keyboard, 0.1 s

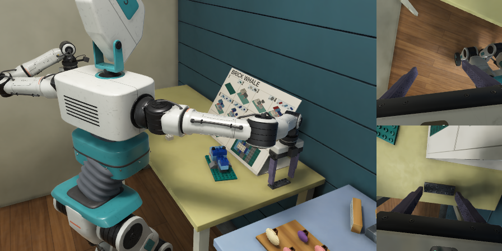R 385 752 1025, 0 100 -1, 89 0 45, 93. L -541 596 1415, 0 100 0, 82 0 -57, 128. Base. Camera 1569, 1 45 89, 100 -1 0

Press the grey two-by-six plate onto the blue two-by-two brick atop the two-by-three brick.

R> a1 f5 w1
